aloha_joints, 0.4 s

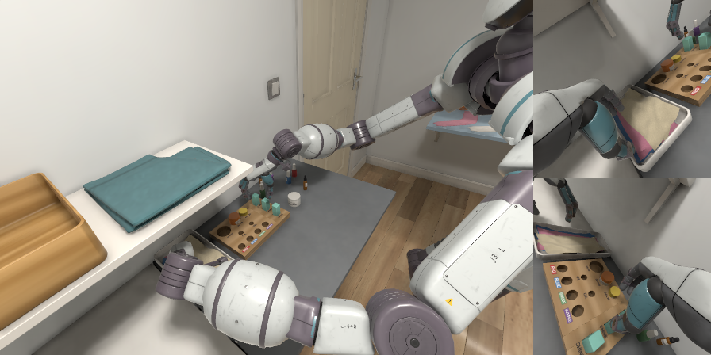R joints 67 23 -52 99 23 -78 41, 779 9 123, 5 1 -100, 97 22 6, 63, tips 21 16 154, 30 100 155, 6 100 155. L joints 66 39 -29 64 82 -59 -48, 885 376 96, 15 -14 -98, -71 67 -20, 74, tips 21 -10 153, 30 -105 155, 5 -105 154. Torso joints 484. Base. Camera 474 752 755, 27 -78 -57, -96 -27 -9
[1.147, 0.688, -0.509, 1.118, 1.433, -1.030, -0.839, 0.62, 0.021, -0.010, 0.153, 0.030, -0.105, 0.155, 0.005, -0.105, 0.154, 1.171, 0.403, -0.912, 1.727, 0.406, -1.353, 0.717, 0.53, 0.021, 0.016, 0.154, 0.030, 0.100, 0.155, 0.006, 0.100, 0.155, 0.484, 0.000, 0.000, 0.000]

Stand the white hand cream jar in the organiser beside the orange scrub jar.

[1.147, 0.688, -0.509, 1.118, 1.432, -1.030, -0.838, 0.63, 0.021, -0.010, 0.153, 0.030, -0.105, 0.155, 0.005, -0.105, 0.154, 1.064, 0.559, -0.869, 1.940, 0.440, -1.374, 0.725, 0.58, 0.021, 0.014, 0.154, 0.030, 0.102, 0.155, 0.006, 0.102, 0.155, 0.484, 0.000, 0.000, 0.000]
